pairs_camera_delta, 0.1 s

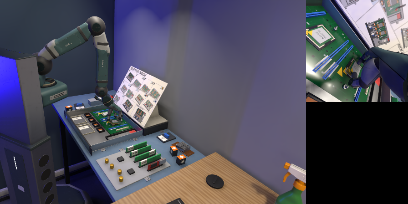R -249 128 1344, -12 98 19, 79 -2 61, 19, tips 17 23 107, 17 69 108, 7 45 63. Base. Camera 1548, 9 -91 -40

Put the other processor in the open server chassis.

position x=+0 y=+2 z=+2 rotation rx=+0.1 ry=-0.2 rz=-0.6 grip=-15 thumb thumb_x=+0 thumb_y=+6 thumb_z=-2 index index_x=+1 index_y=-7 index_z=-2 middle middle_x=+0 middle_y=+0 middle_z=+0 | base forward=+0 left=+0 turn_left=+0.0
